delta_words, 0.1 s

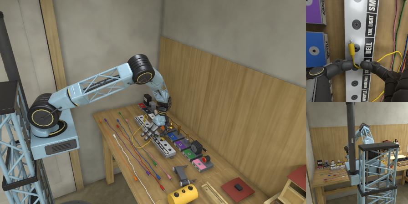R 85 933 1201, -9 98 -18, -87 -17 -46, 16, tips 0 -21 157, 30 125 157, 0 18 160, -30 122 159. Base. Camera 973, 2 47 88, 100 -5 0

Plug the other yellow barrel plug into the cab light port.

R left 1 up 11 near 1 close 1t500499500i500499500m500500500r500504496 B500500500
